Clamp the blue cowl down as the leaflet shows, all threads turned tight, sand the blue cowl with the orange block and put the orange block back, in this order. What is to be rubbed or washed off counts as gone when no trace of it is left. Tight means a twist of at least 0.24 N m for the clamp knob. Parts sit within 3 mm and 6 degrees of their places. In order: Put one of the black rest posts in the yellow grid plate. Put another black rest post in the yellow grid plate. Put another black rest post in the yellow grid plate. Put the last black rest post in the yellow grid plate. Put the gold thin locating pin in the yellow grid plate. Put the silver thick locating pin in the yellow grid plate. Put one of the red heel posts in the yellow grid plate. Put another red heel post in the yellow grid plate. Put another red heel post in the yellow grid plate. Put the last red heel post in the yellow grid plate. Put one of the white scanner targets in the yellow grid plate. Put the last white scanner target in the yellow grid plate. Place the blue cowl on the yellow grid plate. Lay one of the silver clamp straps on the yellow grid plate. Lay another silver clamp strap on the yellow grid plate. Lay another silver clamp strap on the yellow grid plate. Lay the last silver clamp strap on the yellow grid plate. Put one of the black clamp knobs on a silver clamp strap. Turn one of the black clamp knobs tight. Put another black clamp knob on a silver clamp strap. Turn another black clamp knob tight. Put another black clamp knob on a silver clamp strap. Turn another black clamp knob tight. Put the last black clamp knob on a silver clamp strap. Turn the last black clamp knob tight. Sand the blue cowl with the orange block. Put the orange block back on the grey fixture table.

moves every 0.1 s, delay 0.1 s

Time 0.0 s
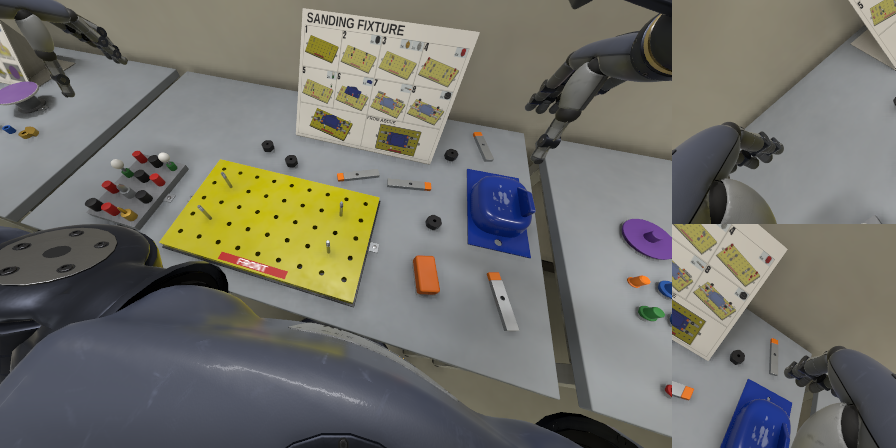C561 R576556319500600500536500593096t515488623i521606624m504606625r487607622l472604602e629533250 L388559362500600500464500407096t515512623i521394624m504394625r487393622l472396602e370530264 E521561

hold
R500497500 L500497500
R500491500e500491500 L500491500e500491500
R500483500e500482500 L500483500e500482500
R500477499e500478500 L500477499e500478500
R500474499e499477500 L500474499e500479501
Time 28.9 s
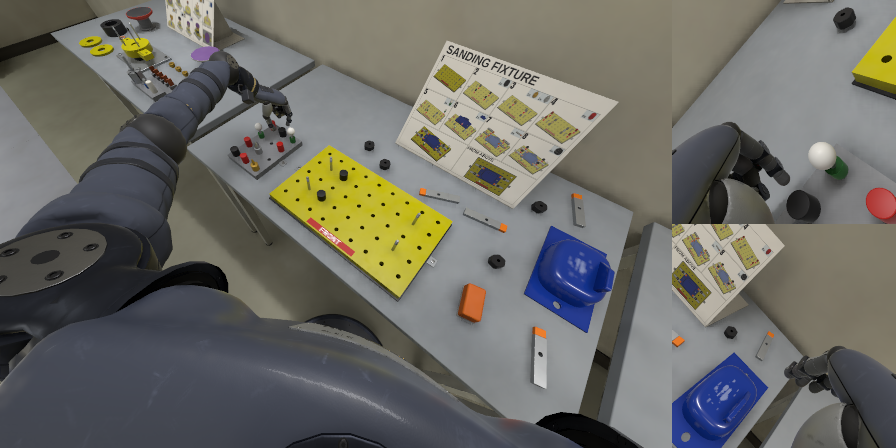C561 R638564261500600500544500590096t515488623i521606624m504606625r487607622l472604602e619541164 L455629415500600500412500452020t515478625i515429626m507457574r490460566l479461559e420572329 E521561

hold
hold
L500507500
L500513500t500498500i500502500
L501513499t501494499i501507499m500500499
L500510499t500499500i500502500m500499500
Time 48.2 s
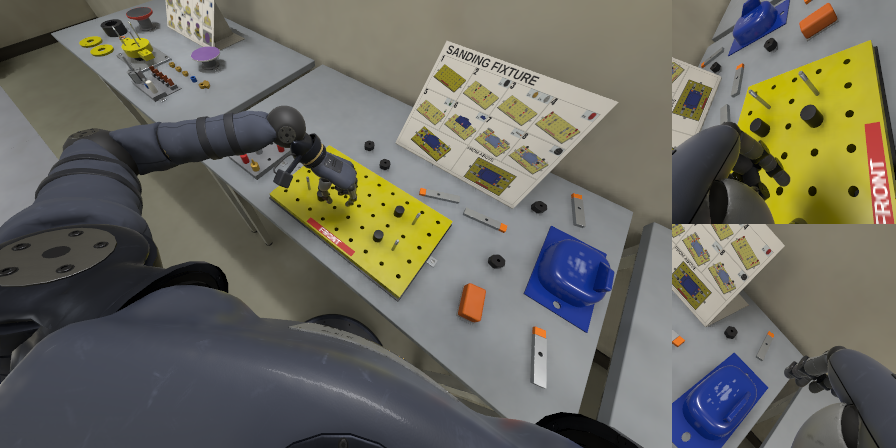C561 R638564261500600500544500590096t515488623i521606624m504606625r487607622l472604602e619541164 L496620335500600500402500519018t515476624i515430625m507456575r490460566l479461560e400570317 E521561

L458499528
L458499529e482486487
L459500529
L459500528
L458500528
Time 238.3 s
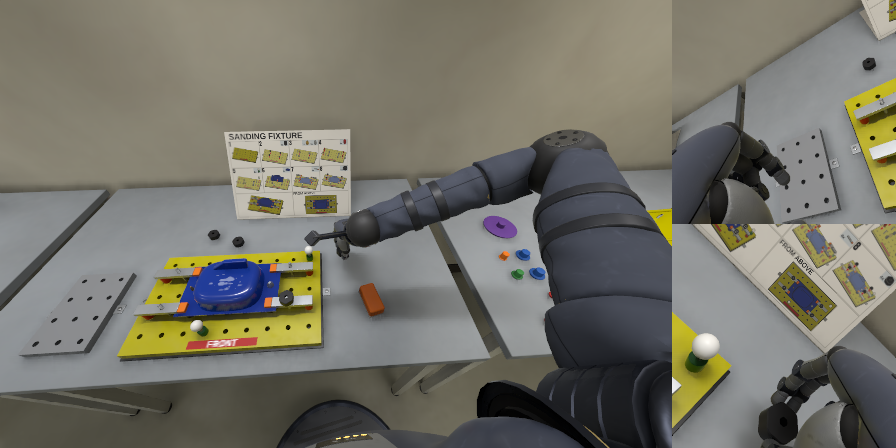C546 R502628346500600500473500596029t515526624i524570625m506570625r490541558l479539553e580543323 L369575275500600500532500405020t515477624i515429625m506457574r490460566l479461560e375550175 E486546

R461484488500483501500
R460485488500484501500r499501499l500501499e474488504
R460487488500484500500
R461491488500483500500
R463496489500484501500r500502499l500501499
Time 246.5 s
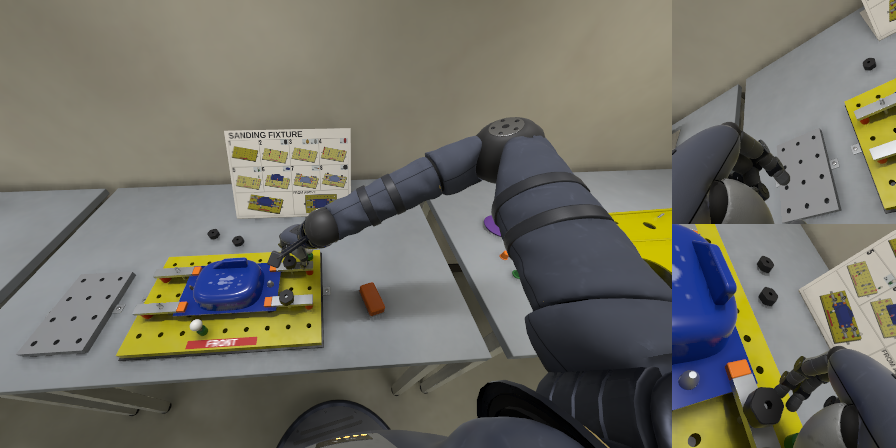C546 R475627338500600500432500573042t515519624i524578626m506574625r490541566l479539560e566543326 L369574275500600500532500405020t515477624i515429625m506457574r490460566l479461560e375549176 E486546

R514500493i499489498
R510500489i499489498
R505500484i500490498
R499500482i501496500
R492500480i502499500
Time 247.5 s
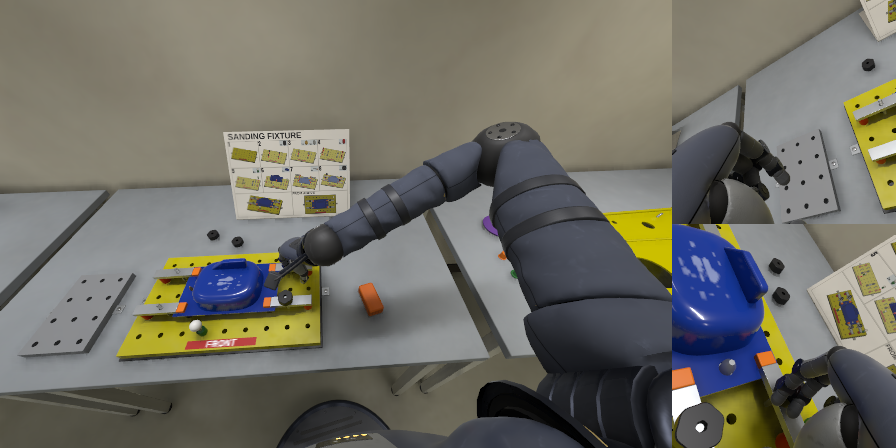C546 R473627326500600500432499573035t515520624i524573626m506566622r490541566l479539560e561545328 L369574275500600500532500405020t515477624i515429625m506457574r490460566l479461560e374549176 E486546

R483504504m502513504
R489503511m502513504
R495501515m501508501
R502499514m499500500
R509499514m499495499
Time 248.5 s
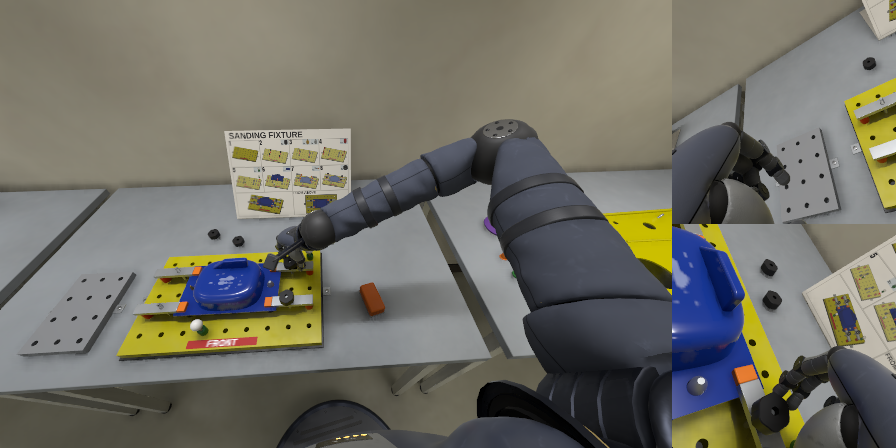C546 R476627338500600500432500573043t515519624i525581626m506573625r490541566l479539560e566544326 L369574275500600500532500405020t515477624i515429625m506457574r490460566l479461560e375549176 E486546

R517501495i498491499m500501500
R513500490i499490499m500502501
R508500485i500491499
R502500481i500494499
R495500479i501498500e493499502
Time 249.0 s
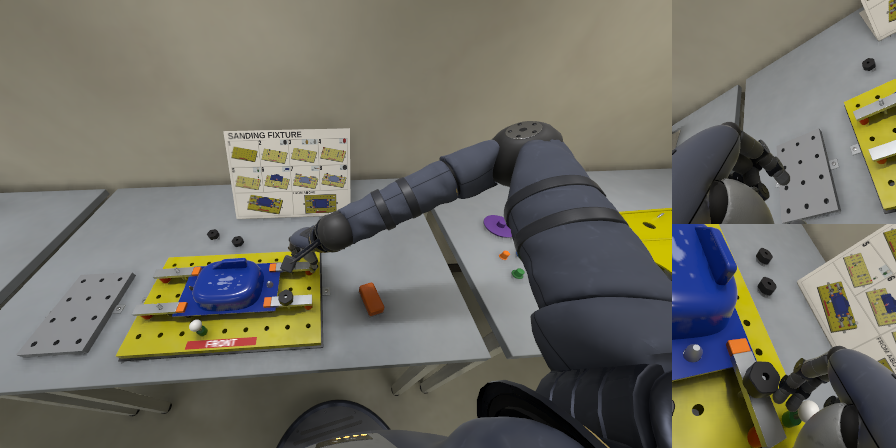C546 R481627333500600500432500573038t515519624i523570624m506575625r490541566l479539560e571545326 L369574275500600500532500405020t515477624i515429625m506457574r490460566l479461560e375549176 E486546

R488500480i501501500
R484501483i501504501
R481501486i500504501
R477502493
R477502501i500502500m502507502
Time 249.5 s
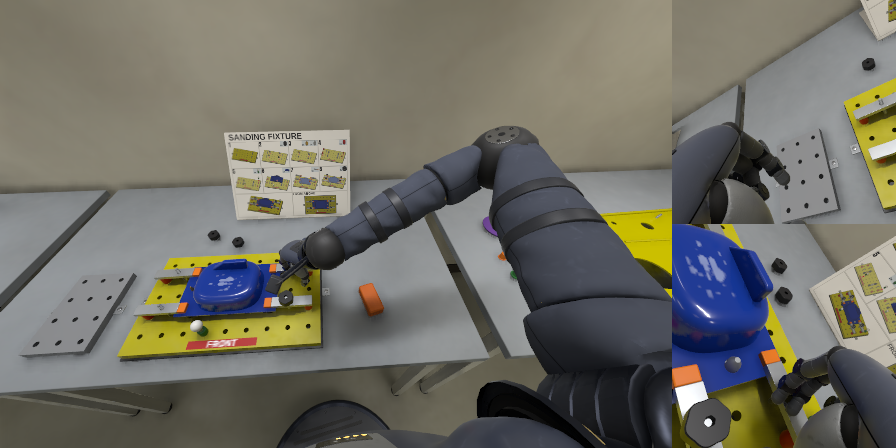C546 R474628325499600500432499573037t515520624i524573625m506569624r490541566l479539560e561547328 L369575275500600500532500405020t515477624i515429625m506457574r490460566l479461560e374549176 E486546

R483502509m501508502
R489501513m501507502e491497500
R496500515
R502499516m500499500
R509499515m499497499
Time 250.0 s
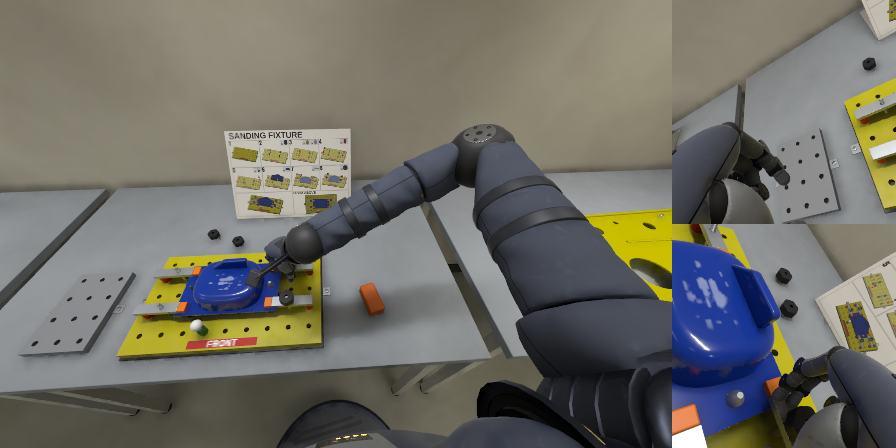C546 R468628330500600500432500573042t515520624i524575625m507578626r490541566l479539560e558546327 L369574275500600500532500405020t515477624i515429625m506457574r490460566l479461560e375549176 E486546

R512500514m499496499
R507503512m499495499
R500504509m499494498
R497503504m500498499
hold
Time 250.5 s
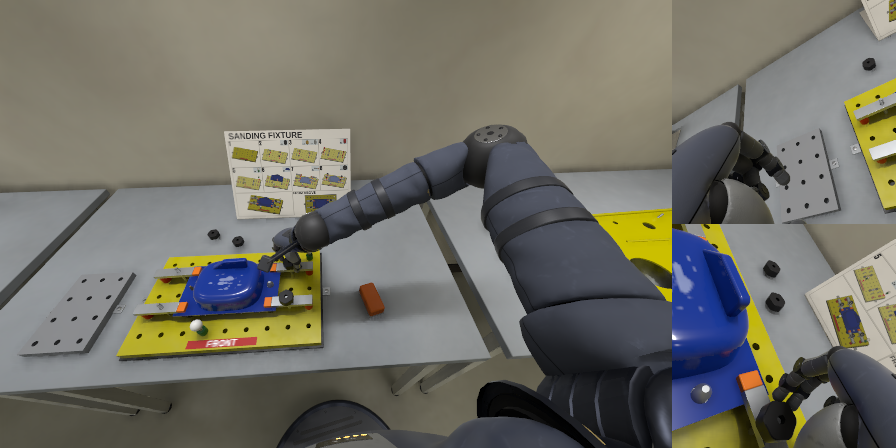C546 R470629337500600500432500573040t515519624i524575625m506573625r490541566l479539560e560546327 L369574275500600500532500405020t515477624i515429625m506457574r490460566l479461560e375549176 E486546

Rm500501501
hold
R501500500500498500500
R501500500500487500500e504492499
R500500500500475500500m500499500
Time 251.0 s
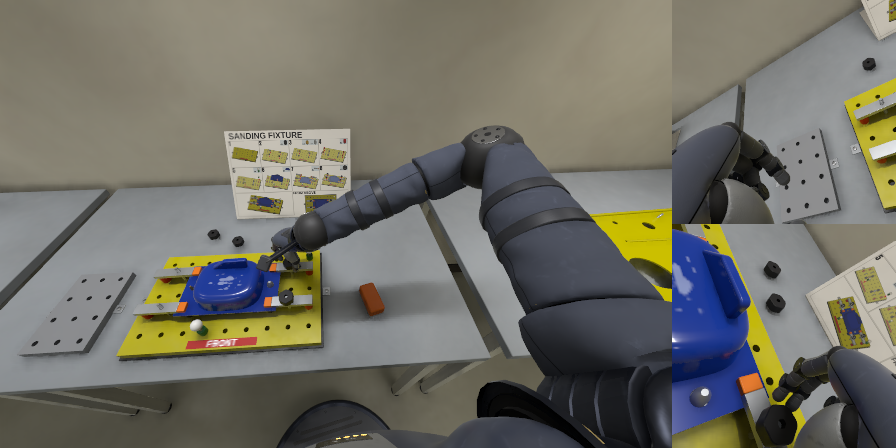C546 R470629337500600500426500567040t515519624i524575625m506574626r490541566l479539560e561545327 L369574275500600500532500405020t515477624i515429625m506457574r490460566l479461560e375549176 E486546

R500500500500470500500t500505499i500498499m500497499l500500499
R500500500500472500500t500501500i500498500m500499500l500499500e495476497
R500499500500483501500t500504500m500498500l500500499
Rt500499500m500501500l500500501
R500500500t500499500
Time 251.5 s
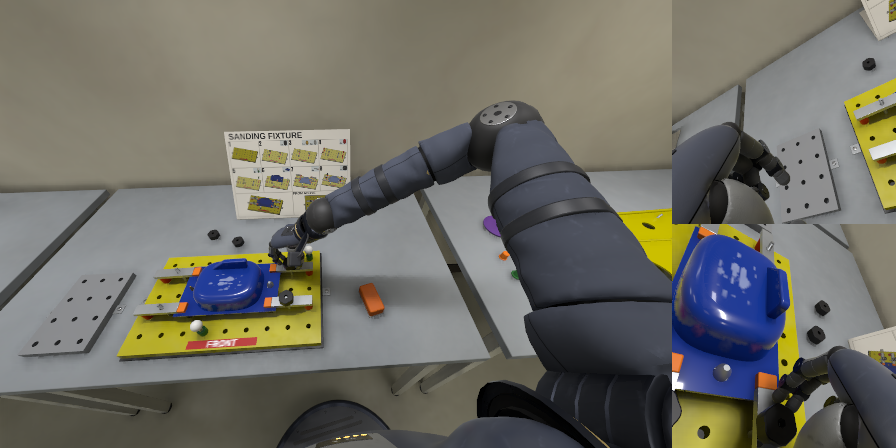C546 R470629337500600500406500534035t515522624i524573625m506572625r490541566l479539559e560537326 L369574275500600500532500405020t515477624i515429625m506457574r490460566l479461560e375549176 E486546

Rt500503500i500496500m500496500
Rt500511500i500488500m500488500
Ri500488500l500500499
Rt500505499i499499499m500499499
Rt501519494i498495497m500495496r500500498l500500497
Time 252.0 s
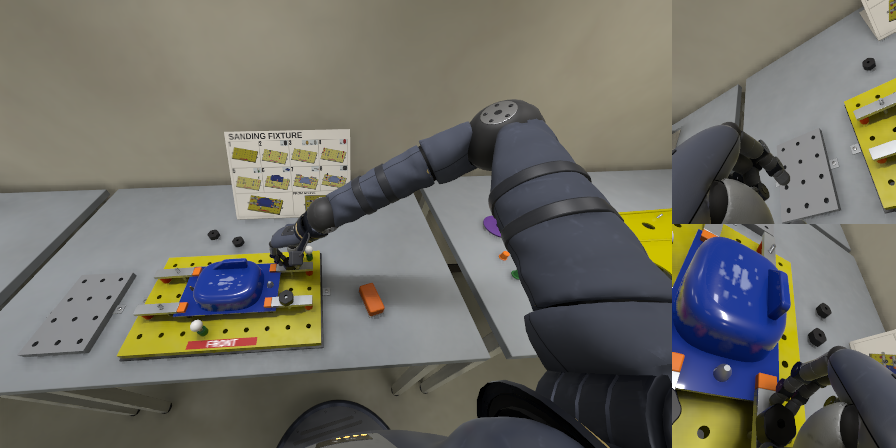C546 R470629337500600500406500534030t515523625i525567627m506567627r490541566l479539560e560537326 L369574275500600500532500405020t515477624i515429625m506457574r490460566l479461560e375549176 E486546

Rt503531488i498489495m499489493r500500497l501500497
Rt503533488i498486496m499486494
Rt503533488i498483495m499483494r500500497l501501497
Rt503532488r500500497
Rl500500498
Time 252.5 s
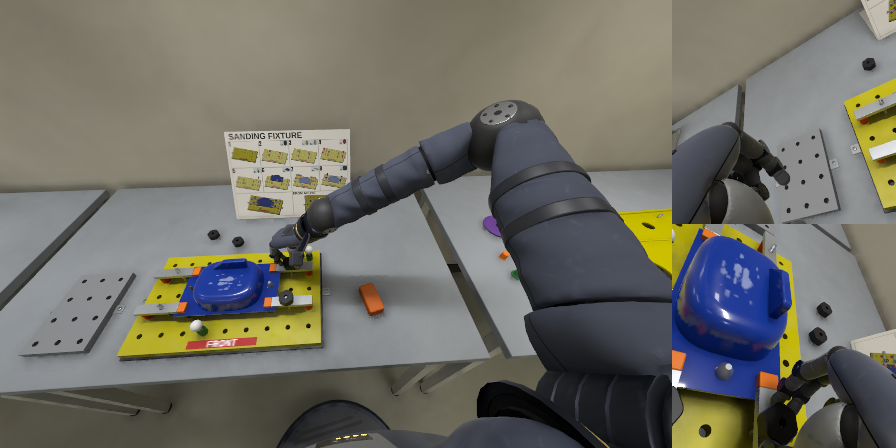C546 R470629337500600500406500534028t515525624i524568625m505568625r490541562l479540556e560537326 L369574275500600500532500405020t515477624i515429625m506457574r490460566l479461560e375549176 E486546

Rr500500497l500500498
R500500500500501500500
R500500500500509500500
R500500500500518500500t503533487r500501498l500501498
R500500500500522500500t503530489i498486496m500486494
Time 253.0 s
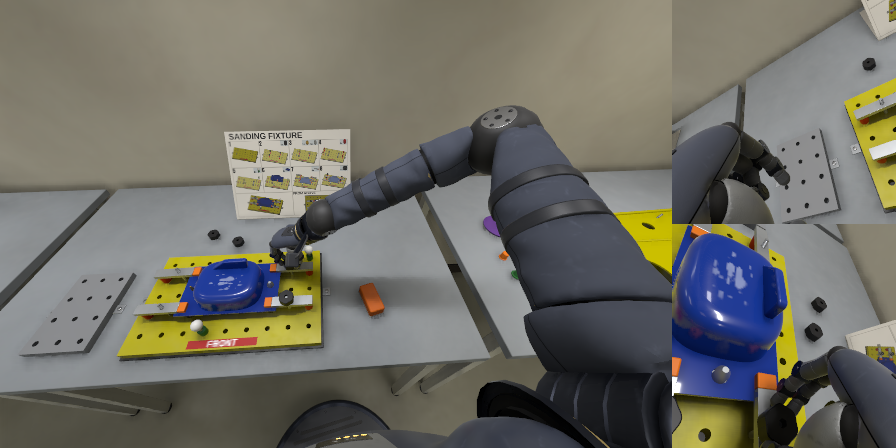C546 R470629337500600500412500547028t515525624i524568625m505568625r490541558l479540553e562542327 L369574275500600500532500405020t515477624i515429625m506457574r490460566l479461560e375549176 E486546

R500499500500523500500t503527491i498488497m500487495r500501498e498513502
R500499501500523500500t502523493i499489498m500489496l500501499 Le500500500
R500500501500523500500i499489497r499501499
R500499500500523500500t502525492i499488497m500488496e488506501
R500500500500523500500t502524493i498489497m500489496r499501499
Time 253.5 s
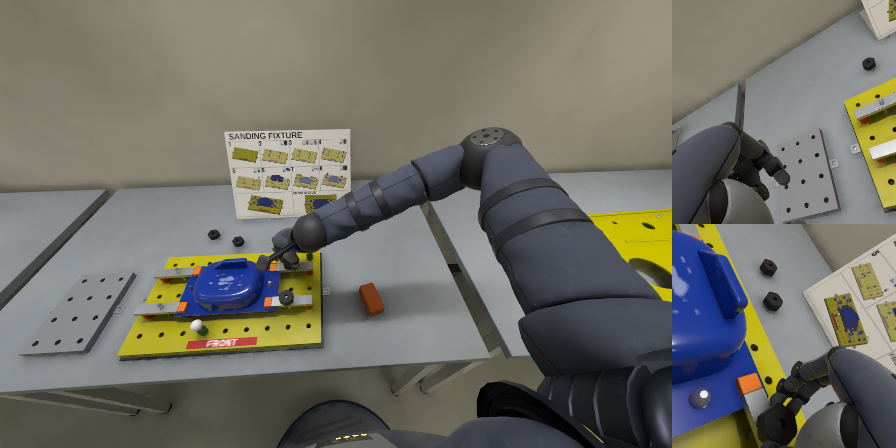C546 R470629337499600500440500580028t515525624i524568625m506568625r490542556l478542551e559547328 L369574275500600500532500405020t515477624i515429625m506457574r490460566l479461560e375549176 E486546

R500500500500522499500r500501499
R501500500500522499500t503526492m500488495
R501500500500523500500t503524493e482502500
R501500500500523500500 Le500501499
R501500500500523499500
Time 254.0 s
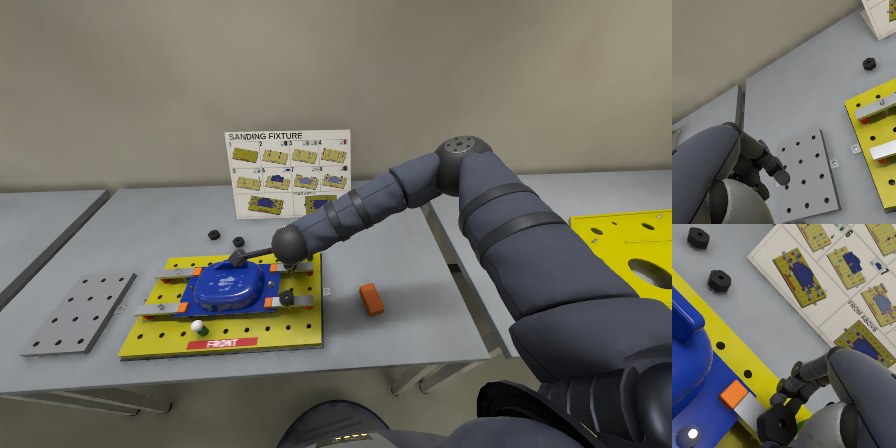C546 R470629337499600500484500599028t514525624i524568625m506568625r490543556l478542551e549551328 L369575275500600500532500405020t515477624i515429625m506457574r490460566l479461560e375549175 E486546

R501499500500523499500
R500500500500522500500t504527491i498488496m499487495
R501500500500522500500t505531489i498486496m499485494e481503498
R501499500500523500500t506534487i498485495m499484493
R501499500500523499500
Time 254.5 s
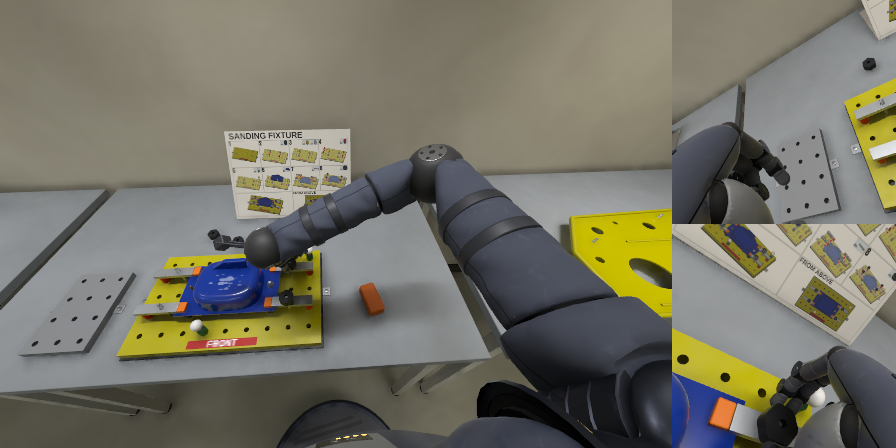C546 R470629337499600500523500597028t514525624i524567625m506568625r490543556l478542551e539554326 L369574275500600500532500405020t515477624i515429625m506457574r490460566l479461560e375549176 E486546

R501499500500523499500
R501499500500523500500t507533487
R501499500500522500500
R501499500500521500500
R501499500500517500500
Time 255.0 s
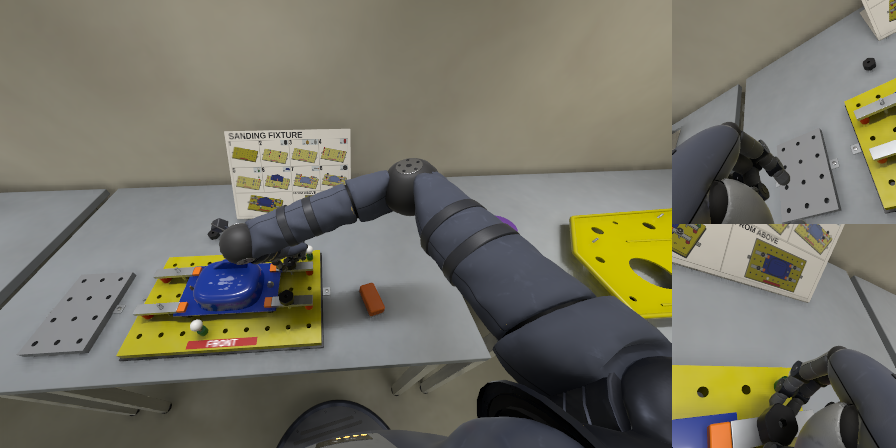C546 R470629337500600500563500577027t512526624i525567625m506569625r490543556l478542551e531559324 L369574275500600500532500405020t515477624i515429625m506457574r490460566l479461560e375549176 E486546

R501499500500511500500e494500498
R502499499500508500500t510533487
R502499499500508500500
R501499500500508500500
R501499500500507500500t511533487i497485495e496508498
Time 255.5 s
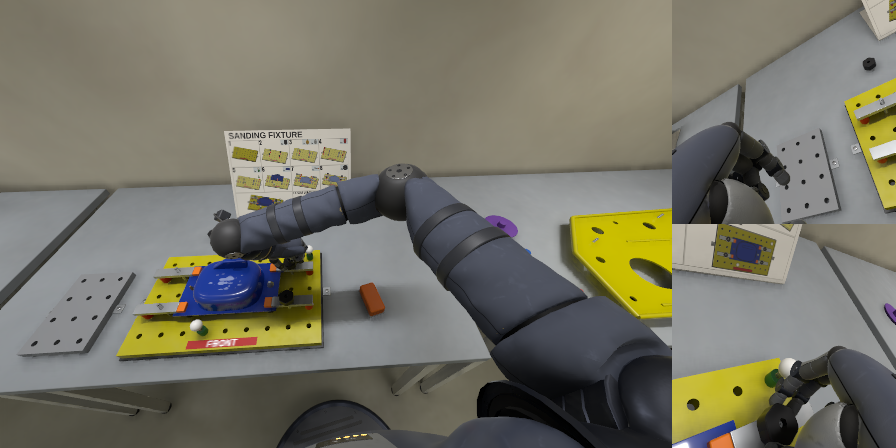C546 R470629337500600500574500568027t511526624i525567625m506568625r490543556l478542551e528560323 L369574275500600500532500405020t515477624i515429625m506457574r490460566l479461560e375549176 E486546

R502499499500505500500
R501500500500498500500e501495501
Rt512533487m500484494e501494501
hold
hold
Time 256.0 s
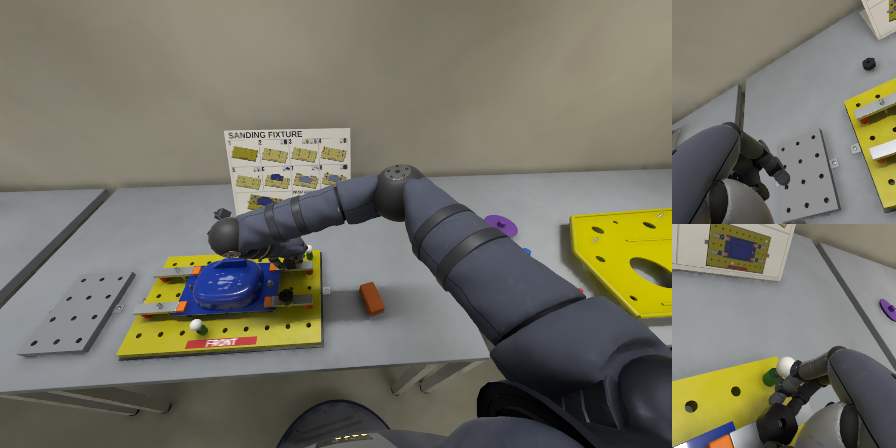C546 R470629337500600500574500567027t513526624i525567625m506568625r490543556l478542551e528561323 L369574275500600500532500405020t515477624i515429625m506457574r490460566l479461560e375549176 E486546

hold
R500499500500509500500e499511498
R500499500500518500500t512533487i496484495
R500500500500521500500
R501500500500520500500
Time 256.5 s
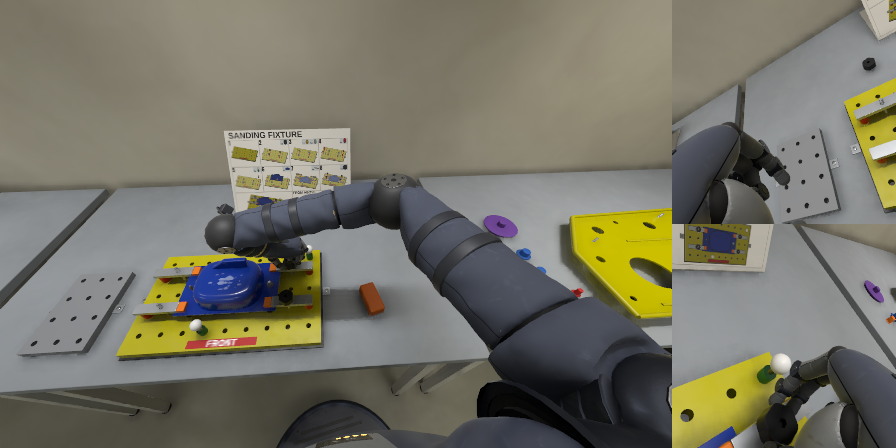C546 R470629337500600500586500551027t513526624i525567625m506568625r490543556l478542551e526565321 L369574275500600500532500405020t515477624i515429625m506457574r490460566l479461560e375549176 E486546

R501499500500513500500t513533486m499483493
hold
hold
R501499499500510500500
R501499499500517500500t514533486e492498497
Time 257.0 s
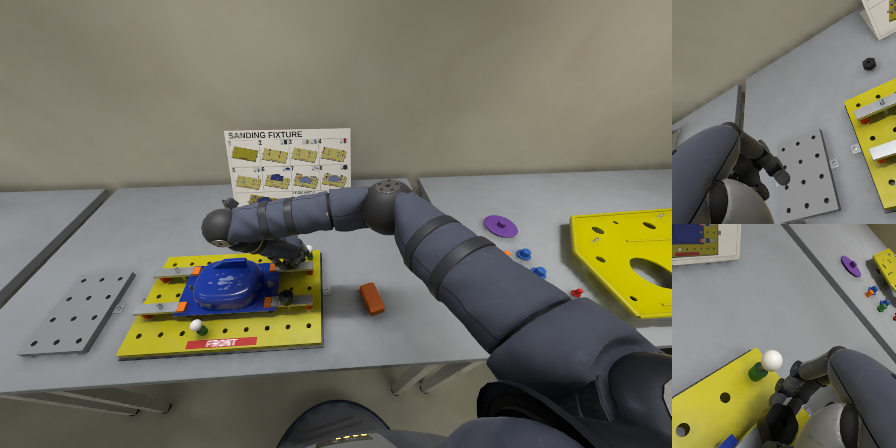C546 R470629337500600500594500533026t513526624i525567625m506568625r490543556l478542551e523567320 L369574275500600500532500405020t515477624i515429625m506457574r490460566l479461560e375549176 E486546

R501499499500513500500
hold
R501499499
hold
hold
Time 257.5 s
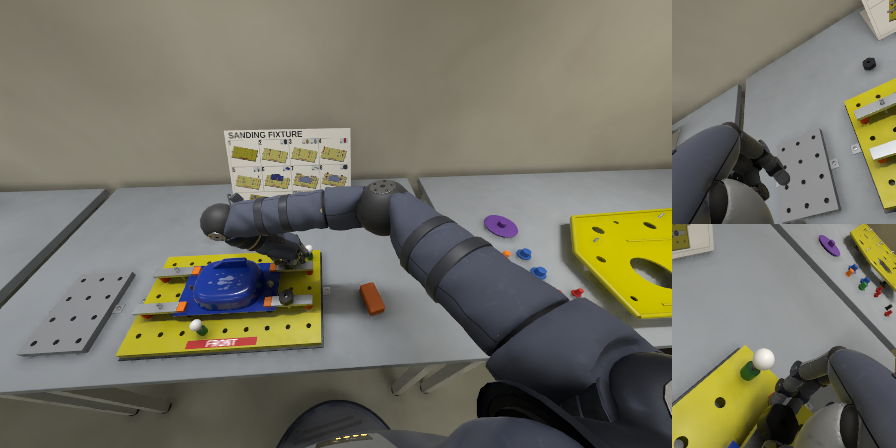C546 R470628337500600500596500527026t514526624i525567625m506569625r490543556l478542551e522566320 L369573275500600500532500405020t515477624i515429625m506457574r490460566l479461560e375549176 E486546

Rt515533486i496484494 Lt500504501i500495501m500500504
Lt500514502i500484502m499495523
Lt501525501i504474501m498472544
Lt501529499i505475499m499449545
Lt501522497i508482497m501444527
Li505491497m502465507
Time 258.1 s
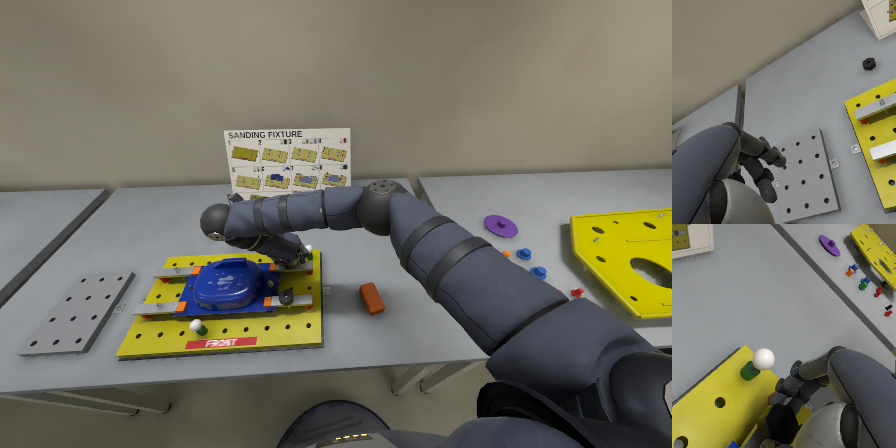C546 R470628337500600500596500527027t515526624i525567625m506569625r490543556l478542551e522566320 L369573275500600500532500405078t515504625i519401626m504422623r490460566l479461560e375549176 E486546

Lm502482500
Li501497499
Lm500496500
Rt511527491i497487496m500486495 L501500501t500492501i501501500m500504500
R501499499500499500500t504511498i498495499m500495499 L507501510500501500500t500483501i500512500m500512500
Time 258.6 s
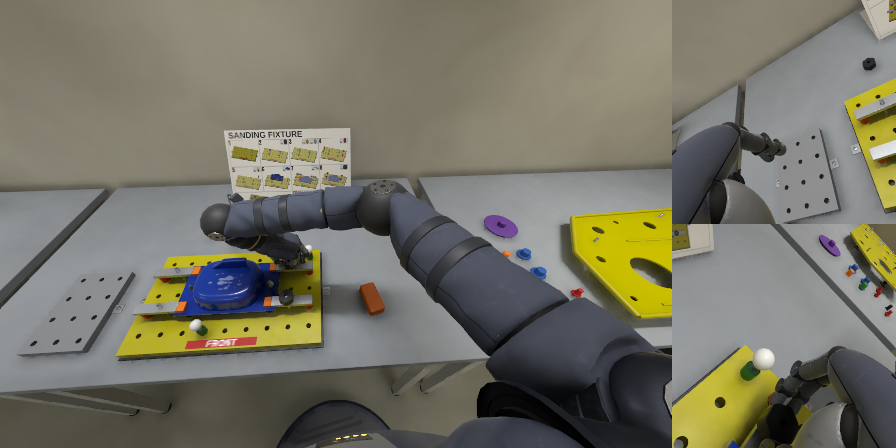C546 R470628337500600500596500527027t516526624i525567625m506569625r490543556l478542551e522566320 L369574276500600500532500405096t516510623i524396625m506395625r490460566l479461560e375549176 E486546

R501499499500498500500t500499500i500501500m500501500 L513504521500502500500m500512500
R501499499500497501500t500498500i500502500m500502500 L519511531500502500500t499487500i500508499m500512500
R500499499500496501500t500498500i500503500m500503500 L521519538500503500500t499486500i500509499m500512500
R500499500500496500500t500497500i500503500m500504500 L522523539500503500500t500492500i500513500m500512500
R500498500500496499500t500492500i499509500m500507500r500499502l500499501 L522524539501503500500t500493500i500513500m500512500
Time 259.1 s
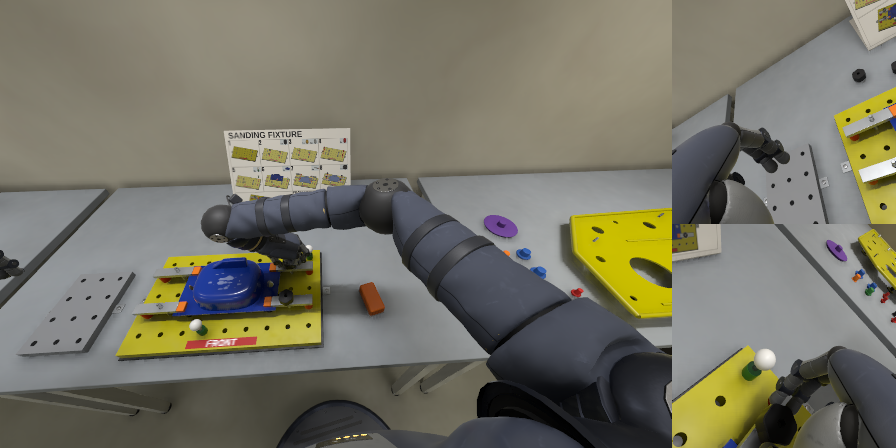C546 R470628337499600501594501533033t516523624i525570625m506571625r490543556l478542551e523565321 L377580291500600499528499404061t515489624i523412625m506413625r490460566l479461560e367550193 E486546

R500489500500497500500t500494500i499507500m500504500r500498506l501498505 L522524538501503500500t500496500i501500500m500501500
R502479500i499504500r500499505l500498504e504483504 L522524538500503500500t500499500i500502500m500502500
R511473500500495500500r500499503l501498504e513474508 L522525538500503501500t500499500i500502500m500502500e494508543
R523471499500491500500r500498503l500499504e524465511 L522525538501503501500t501494499i500507499m500506499r500499498l500500498
R535473498500488500500t499500500r500498504e536455511 L522524538501503500500t500499500i500501500m500501500r500499500l501500500
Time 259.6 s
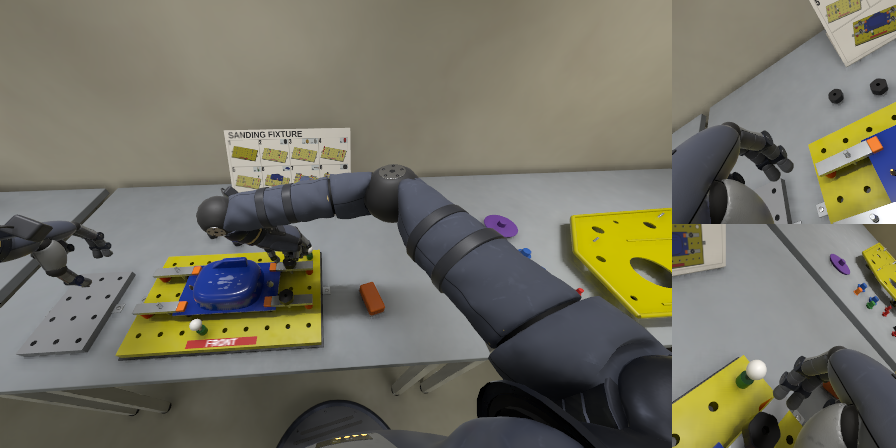C546 R475618336499600501590500543045t516517624i524577625m506576625r490540562l479539556e530554324 L391596314500600499522499402046t515483624i524422625m506422625r490460565l479461559e363555217 E486546

R542476498499486500500r500499503e541449507 L522525537501503500500t500493500i500502500m500503500r500500499l500500499
R546477498499486499500r500500502l501500502e546453503 L521525537501503501500t500503501i500499501m500500501r500500501l500500501
R547479497499486499500t500501500r500501501e550464500 L521525537501503500500r500500501
R547480498499486500500r500501501 L521526538501503500500t500504500m500499500
R547481498500486500500r500501501 L521526538500503500500
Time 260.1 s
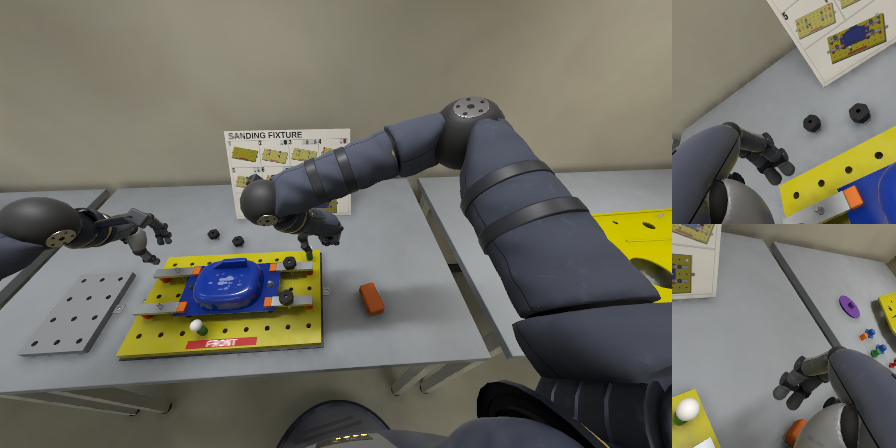C546 R497606335499600500577500563045t515517624i524577625m506576625r490540565l479539560e556532325 L401608333501600500516500401045t515483625i524423626m506423626r490460566l479461559e366563241 E486546

R548481498500486499500 L522526537500503500500
R548482498499486499500 L521526537501503501500
R547482498499486500500e561490479 L520526537501503501500
R547482497500486500500e562494473 L520527536501503500500
R547482497500486499500e563500467 L520527536501503500500
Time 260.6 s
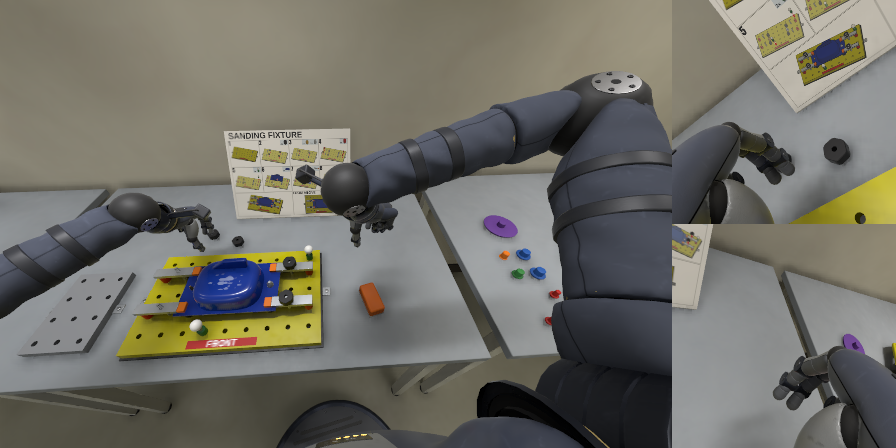C546 R523596334499600500557501582044t515517624i524577625m506576625r490540566l479539560e590527315 L413623354500600499510499401046t515484624i524423626m506422625r490460566l479461560e377572261 E486546

R548483498500486499500e563506460 L519527534501503500500
R548483498500487500500 L514525526501503500500
R547483497500487500500 L508520517
R547483497500486499500 L503511508
R547483497500485499500 L500504502
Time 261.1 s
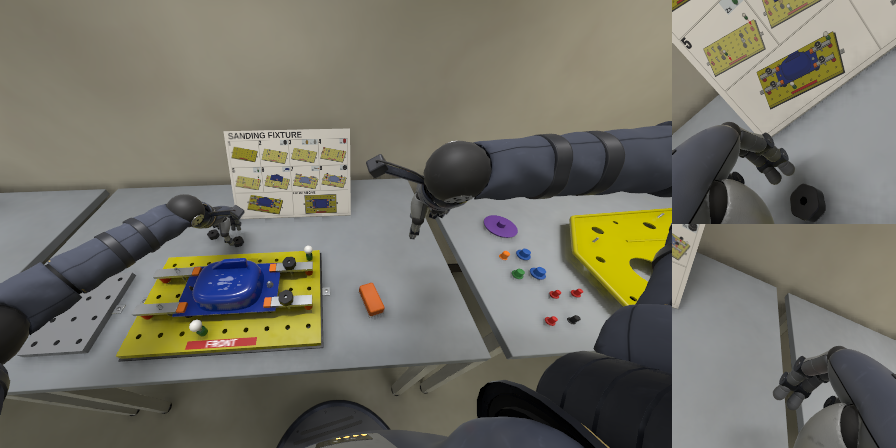C546 R549586332499600500534500594044t515517624i524577625m506576625r490540566l479539560e623537288 L421636368500600499506499400046t515484624i524423626m506422625r490460566l479461560e387578272 E486546

R548483497500486500500
R549484498500486500500
R548485498500486499500
R548485498500486499500
R547485498500486499500e503535468
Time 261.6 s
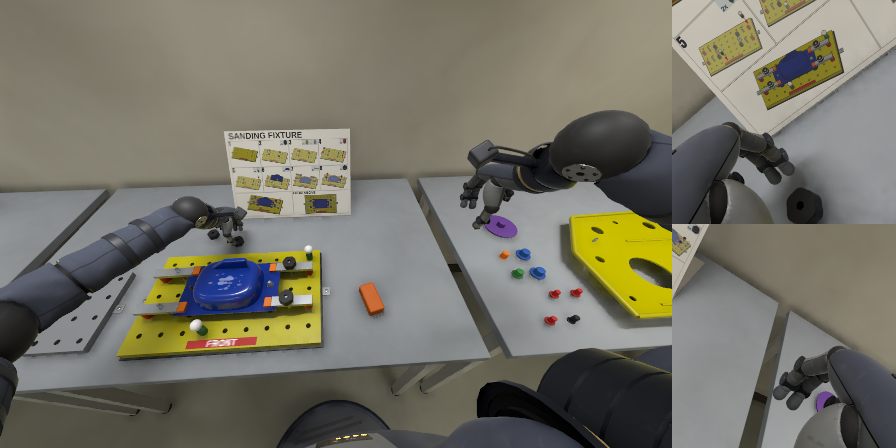C546 R579577331499600500504500600044t515517624i524577625m506576625r490540566l479539560e636559259 L421637368500600500506500400046t515484624i524423626m506422625r490460566l479461560e387578272 E486546

R546487498500486499500
R538494498500488500500
R528501498500491500500
R515502499
R504501500500499499500
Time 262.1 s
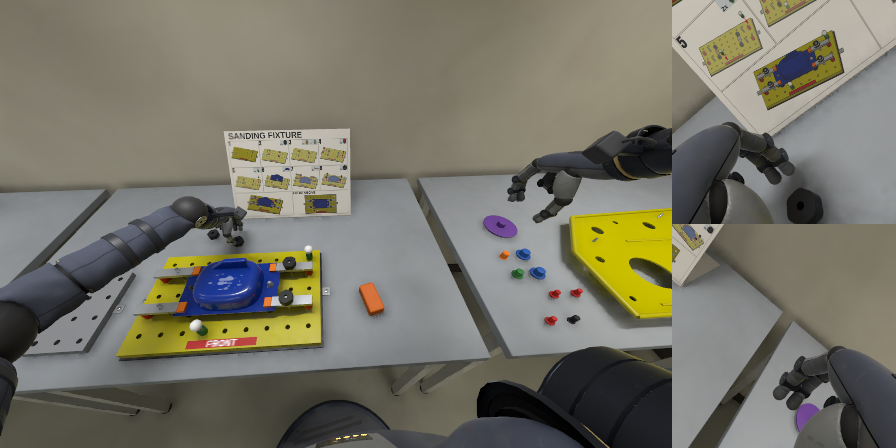C546 R596574330499600500486500599044t515517624i524577625m506576625r490540566l479539560e635570249 L421637368500600500506500400046t515484624i524423626m506422625r490460566l479461560e387578272 E486546

hold
hold
L499508501
L498516501500501501500t500496500i500505500m500504500
L499518501i500502500m500502500
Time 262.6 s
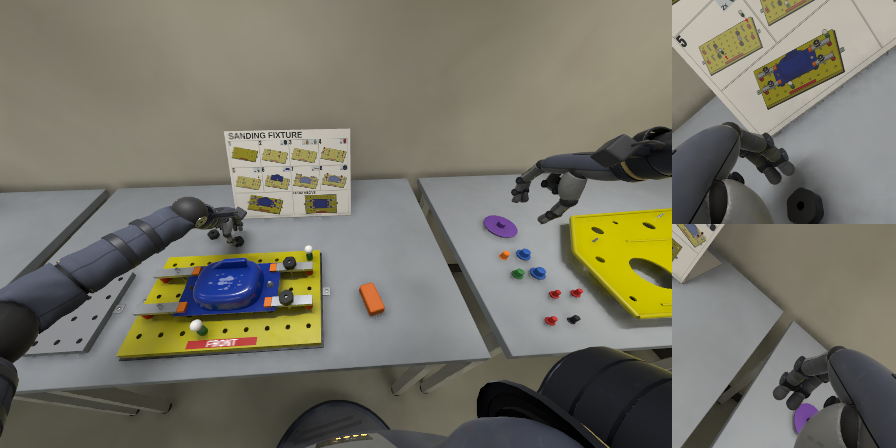C546 R597574330500600500486500599044t515517624i524577625m506576625r490540566l479539560e635570249 L421640369500600500505500400045t515483624i524424626m506423625r490460566l479461560e388579272 E486546

L499515500t500491499i500505499m500504499r500500498l500500498
L500508500t500498500m500501500r500501500l501500500
L500502500t500494499i500505499m500504499r500500499l500500499
Lt499500500i500501500m500501500r500500501l500500501
Lt500498500i500502500m500503500
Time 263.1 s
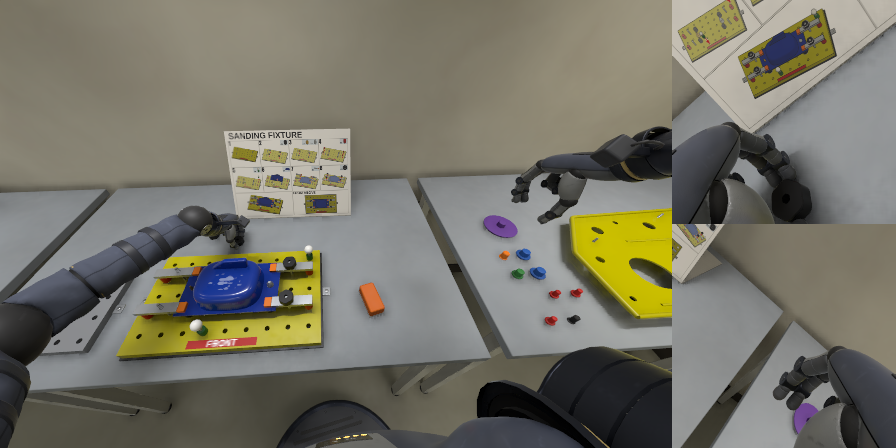C546 R597574330500600500486500599044t515517624i524577625m506576625r490540566l479539560e635570249 L421645369499600500505500400033t515476624i524429625m506428625r490460565l478461559e389581272 E486546

Lt500502501i500498501m500510501
Lt500497500i500501500m500501500
Lt501492499i500503500m500501499r500500497l501500497
L500498499t500492498i500503499m500497499
L499487498t500493499i500504500m500503499r500500497
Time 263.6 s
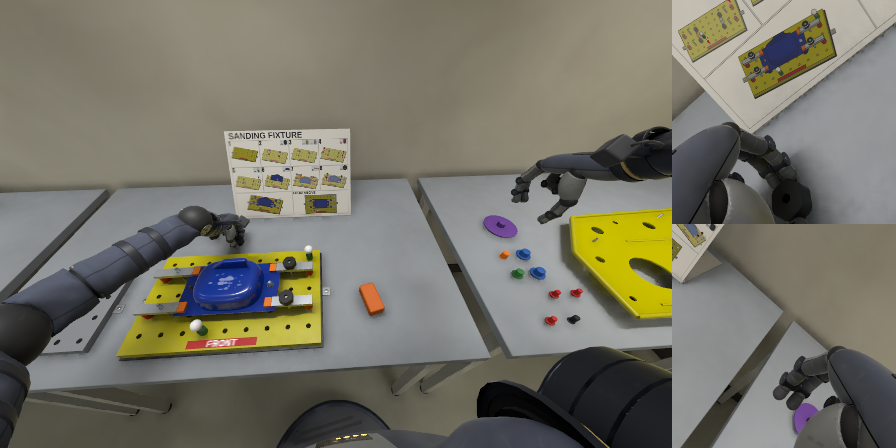C546 R597574330500600500486500599044t515517624i524577625m506576625r490540566l479539560e635570249 L421644369499600500505500400030t515475624i524429625m506429625r490460564l479461557e389581272 E486546

L498474495t500493499i499505499m500505499r500500497l501499497e490486496
L493468483500501500500t501492499i499507499m500506499r500500497e480482485
L488468469500502500500t501491498e473483474
L485472460t501489498r500500497l500500498e471485466
L483476457500501499500t501487497i499506499m500505498l500500498
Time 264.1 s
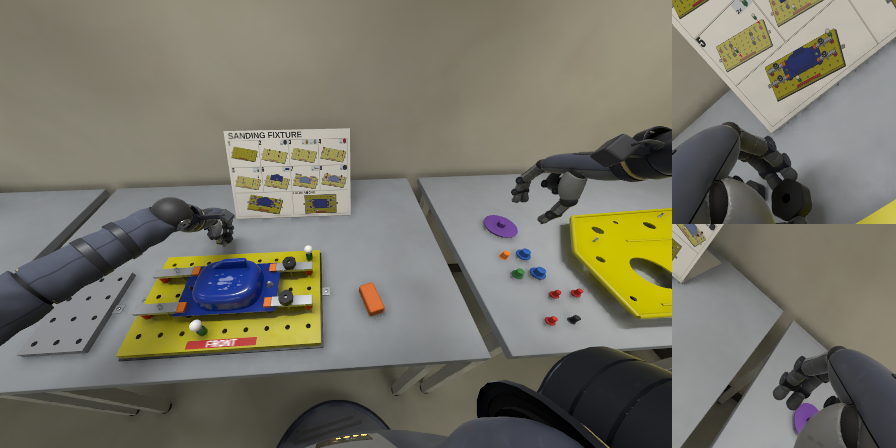C546 R597574330500600500486500599044t515517624i524577625m506576625r490540566l479539560e635570249 L416629357499600501503501400029t515475624i524431625m506431625r490460560l479460554e377573262 E486546

L482480455499502499500t501486496i499507498m500506498r500499497l500500498
L482482454t501486496l500499498
L482484453499502500500i499508498
L482486453r499499499
L482487453500502500500
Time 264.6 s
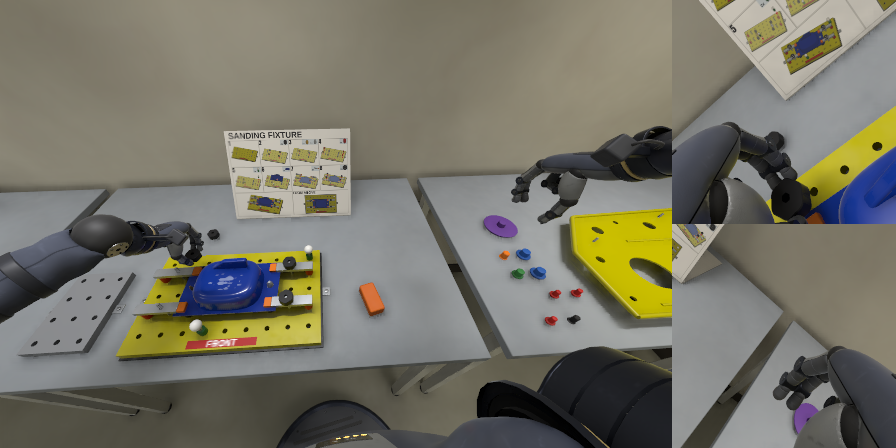C546 R597574330500600500486500599044t515517624i524577625m506576625r490540566l479539560e635570249 L405618329500600501500501400029t515474624i524431625m507431625r490459557l479459551e365566237 E486546

L482490452
L482497453499501499500r500498499l500499499
L483504456499502499500
L488513470
L494519485t501491498i499505499m500504499
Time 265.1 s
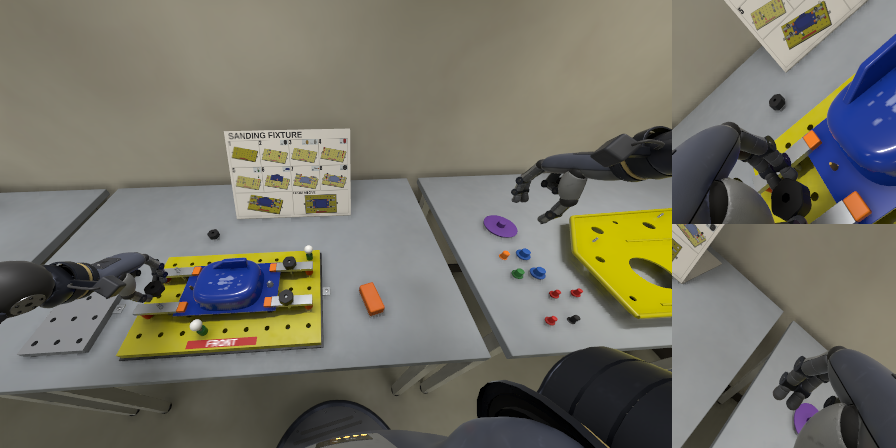C546 R597574330500600500486500599044t515517624i524577625m506576625r490540566l479539560e635570250 L397620308500600501498501400029t515474624i524431625m507431625r490457556l478458551e363558212 E486546

L498514495
L500505500499500500500
hold
hold
hold
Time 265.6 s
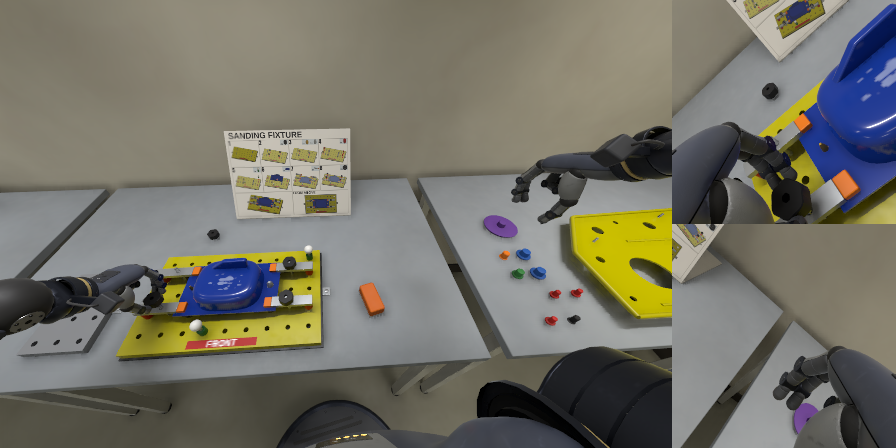C546 R597574330500600500486500599044t515517624i524577625m506576625r490540566l479539560e635570249 L397623307500600500498500400029t515474624i524430625m507431625r490457556l478458551e363558211 E486546

hold
L499502500
L498504500501500500500
L497505500501500499500
L498505499501500499500
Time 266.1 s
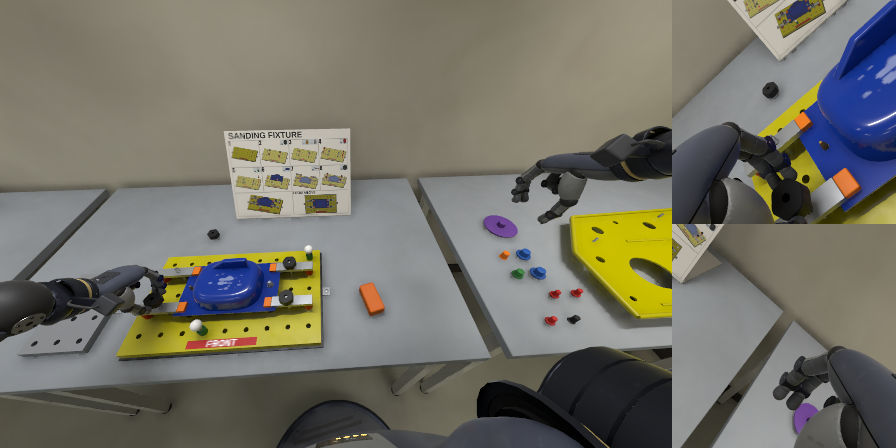C546 R597574330500600500486500599044t515517624i524577625m506576625r490540566l479539560e635570249 L396624307501600501498501400029t515474624i524430625m507431625r490457556l478458551e363558211 E486546

L500505499
L501505500
L501506500t501489498i499506499m499505498
Lt502487497i499507499m499506498
L500506500t502486497
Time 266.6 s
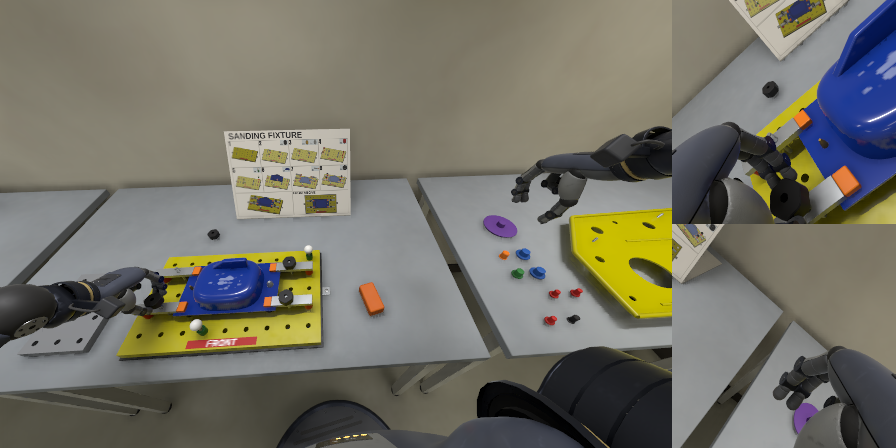C546 R597574330500600500486500599044t515517624i524577625m506576625r490540566l479539560e635570250 L396625308501600502498502400029t514474624i524431625m506431625r490457556l478458551e363558211 E486546

L500500500
L500500500
hold
hold
hold
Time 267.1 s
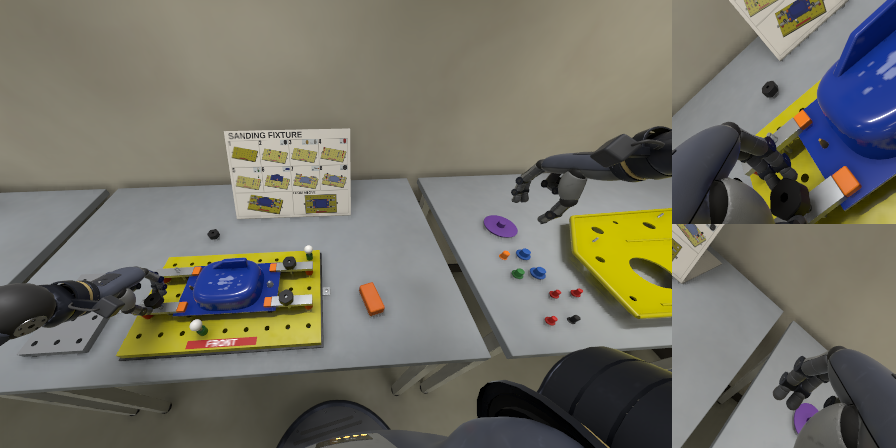C546 R597574330500600500486500599044t515517624i524577625m506576625r490540566l479539560e635570250 L396625307501600501498501400028t515474624i524431625m505431625r490457556l478458551e363558211 E486546

hold
L500502500
L500504499
L500507499
L500507500
